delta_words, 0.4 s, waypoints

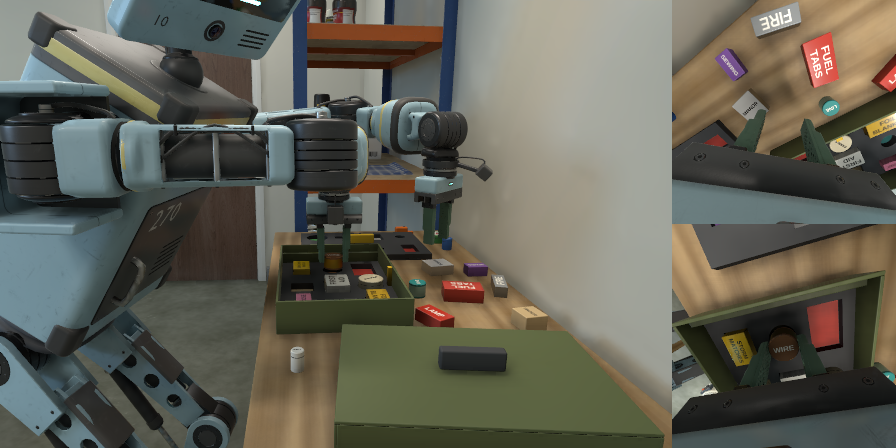R -2 293 940, 0 100 0, 100 0 9, 38. L 205 241 918, 0 100 0, -65 0 -76, 50. Base. Camera 341, 0 23 97, 100 -1 0

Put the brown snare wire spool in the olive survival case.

R left 1 down 11 tipaway 0 close 3 B500500500
